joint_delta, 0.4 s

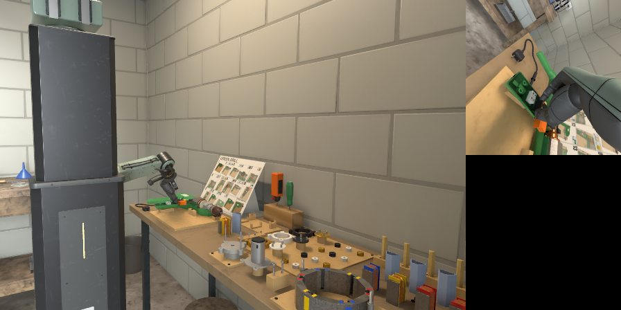R joints 81 2 98 35 -68 -88, 263 -487 65, 0 -45 -89, 99 -10 5, 10, tips 19 36 148, 21 75 150, 8 54 76, -14 52 68. Torso joints 809. Base. Camera -1209 154 431, 83 -56 -9, -56 -83 1

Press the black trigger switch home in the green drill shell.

R501500502502497500490t504518495i503483494m500499501r500500500 B500500500
